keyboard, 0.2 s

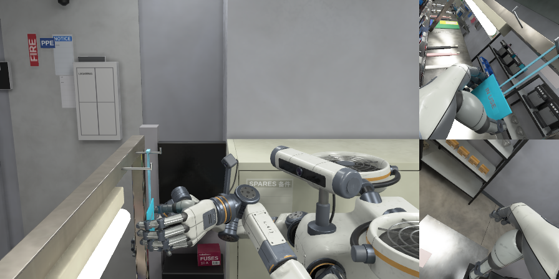R -201 657 1225, 0 100 0, -100 0 1, 96, tips 15 -12 123, 21 106 124, 4 106 125, -13 107 122, -28 104 102. L -123 317 730, -100 8 5, 5 2 100, 74, tips 16 -1 124, 21 -91 125, 4 -88 125, -13 -92 122, -28 -90 109. Camera 2045, 0 21 98, 100 0 0

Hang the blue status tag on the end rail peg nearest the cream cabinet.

L> z21 thumb -1 13 -2 index 0 -15 -1 middle 0 -15 0 ring 0 -9 0 little -1 -15 -7
